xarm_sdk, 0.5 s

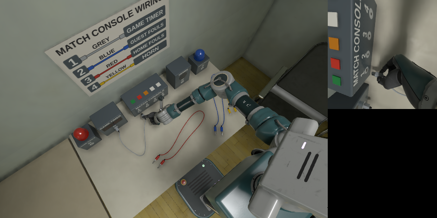R 590 87 54, 58 69 -43, -2 -52 -85, 2, tips 16 34 124, 16 57 125, 7 45 63, -10 43 56, -22 42 51. Base. Camera 213 169 1042, 33 -19 -92, -60 -80 -4
arm.set_servo_cartesian([589.7, 86.8, 53.6, -117.0, -16.8, -32.0])
arm.set_gripper_position(16)
arm.move_thumb(15.8, 34.0, 123.9)
arm.move_index(16.0, 56.7, 125.3)
arm.move_middle(6.8, 44.8, 62.8)
arm.move_ring(-10.3, 43.3, 56.2)
arm.move_little(-22.2, 41.5, 51.1)
base.move(0.0, 0.0, 0.0)

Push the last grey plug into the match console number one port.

arm.set_servo_cartesian([590.1, 86.2, 48.8, -95.1, -1.8, -35.3])
arm.set_gripper_position(0)
arm.move_thumb(16.8, 46.2, 120.0)
arm.move_index(18.0, 44.5, 120.9)
arm.move_middle(6.7, 44.8, 63.2)
arm.move_ring(-10.5, 43.0, 56.2)
arm.move_little(-21.6, 41.5, 51.8)
base.move(0.0, 0.2, 0.0)
